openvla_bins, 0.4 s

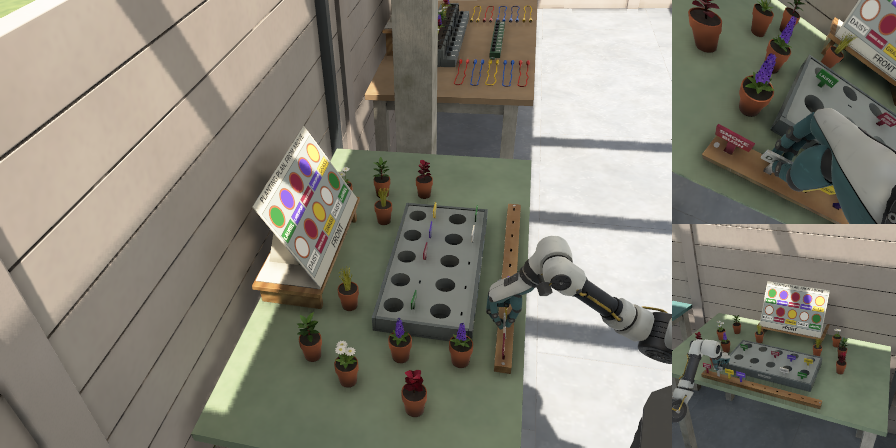R 417 244 1478, 11 87 48, -95 -4 30, 0, tips 15 40 124, 24 53 125, 6 54 125, -10 40 64, -21 39 57. Base. Camera 1161, -9 -79 -61

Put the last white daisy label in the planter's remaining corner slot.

123 109 117 128 128 128 0 128 128 128 128 127 128 128 127 128 128 128 125 128 128 127 128 128 128
